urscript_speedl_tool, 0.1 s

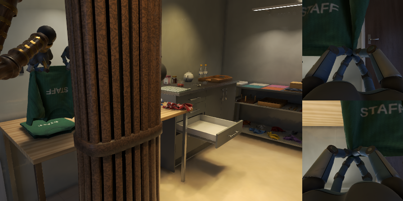R -506 83 1341, -59 57 57, -78 -58 -23, 8, tips 0 -14 174, 13 -2 173, 0 14 174, -9 4 172. L -649 83 1193, -59 57 57, -20 58 -79, 7, tips 0 13 174, 14 0 173, 0 -13 173, -7 2 171. Base. Camera 1319, 0 22 98, 100 0 0

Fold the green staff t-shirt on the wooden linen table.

speedl(in_tool([0.000, 0.000, 0.000, 0.00, 0.00, 0.00]), a=5) # right
rq_move(255) # right
set_thumb([0.000, 0.000, 0.000]) # right
set_index([0.000, 0.000, 0.000]) # right
set_middle([0.000, 0.000, 0.000]) # right
set_ring([0.000, 0.000, 0.000]) # right
speedl(in_tool([0.003, 0.000, 0.004, 0.00, 0.00, 0.00]), a=5) # left
rq_move(255) # left
set_thumb([0.000, 0.000, 0.000]) # left
set_index([0.000, 0.000, 0.000]) # left
set_middle([0.000, 0.000, 0.000]) # left
set_ring([0.000, 0.000, 0.000]) # left
set_base([0.000, 0.000, 0.00])
